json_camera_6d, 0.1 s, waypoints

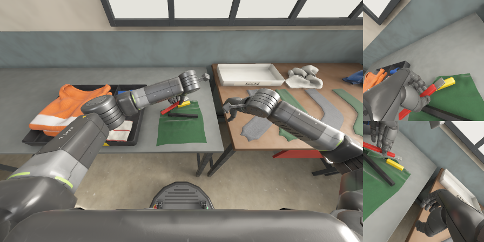R 228 -28 601, 0 57 82, -12 -81 57, 36, tips 15 22 124, 21 72 125, 4 72 125, -12 73 121, -28 74 110. L -16 -107 661, 0 57 82, 55 68 -48, 12, tips 15 -32 124, 19 -59 126, 3 -58 126, -12 -57 122, -28 -54 109. Base. Head 0 52. Camera 560, 0 -57 -82
{"right": {"position": [0.228, -0.028, 0.601], "rotation": [-0.992, 0.100, -0.071, -0.123, -0.813, 0.569], "gripper": 0.036, "thumb": [0.015, 0.022, 0.124], "index": [0.021, 0.072, 0.125], "middle": [0.004, 0.072, 0.125], "ring": [-0.012, 0.073, 0.121], "little": [-0.028, 0.074, 0.110]}, "left": {"position": [-0.016, -0.107, 0.661], "rotation": [0.836, -0.451, 0.312, 0.548, 0.683, -0.482], "gripper": 0.012, "thumb": [0.015, -0.032, 0.124], "index": [0.019, -0.059, 0.126], "middle": [0.003, -0.058, 0.126], "ring": [-0.012, -0.057, 0.122], "little": [-0.028, -0.054, 0.109]}, "base": [0.000, 0.000, 0.000], "head": [0.002, 0.908]}

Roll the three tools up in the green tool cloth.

{"right": {"position": [0.198, -0.036, 0.607], "rotation": [-0.990, 0.111, -0.082, -0.138, -0.813, 0.566], "gripper": 0.035, "thumb": [0.015, 0.021, 0.124], "index": [0.021, 0.072, 0.125], "middle": [0.004, 0.072, 0.125], "ring": [-0.012, 0.073, 0.121], "little": [-0.028, 0.074, 0.110]}, "left": {"position": [-0.076, -0.102, 0.633], "rotation": [0.946, -0.268, 0.182, 0.324, 0.774, -0.544], "gripper": 0.000, "thumb": [0.014, -0.059, 0.113], "index": [0.020, -0.043, 0.119], "middle": [0.004, -0.049, 0.122], "ring": [-0.013, -0.055, 0.121], "little": [-0.027, -0.054, 0.109]}, "base": [0.000, 0.000, -0.001], "head": [-0.003, 0.908]}
